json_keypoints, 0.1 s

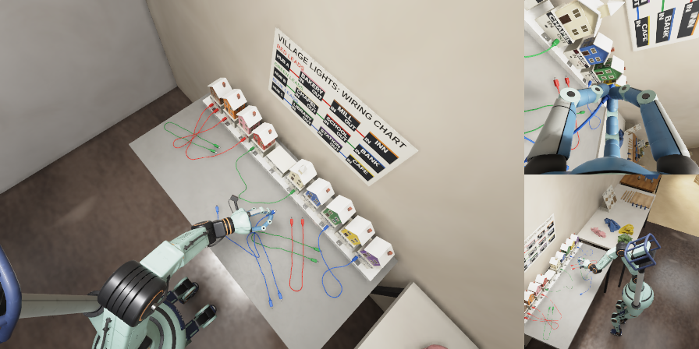R 588 23 268, 91 -35 -24, -10 -72 69, 3, tips 0 -12 145, 3 2 142, -11 7 145. Base. Camera 388 -84 1247, 27 23 -93, 74 -67 5
{"arm": {"points": [479.5, 65.5, 297.2, 589.2, 31.8, 260.4, 587.0, 15.0, 276.6], "thumb": [0.0, -12.3, 144.9], "index": [3.3, 2.2, 141.7], "middle": [-10.7, 7.5, 144.7]}, "base": [0.0, 0.0, 0.000]}

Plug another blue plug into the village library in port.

{"arm": {"points": [504.6, 39.1, 263.7, 612.6, 4.6, 222.8, 611.3, -11.6, 239.5], "thumb": [-2.0, 7.8, 132.9], "index": [-2.2, -1.3, 138.3], "middle": [10.9, -14.5, 124.2]}, "base": [0.1, 0.1, 0.000]}
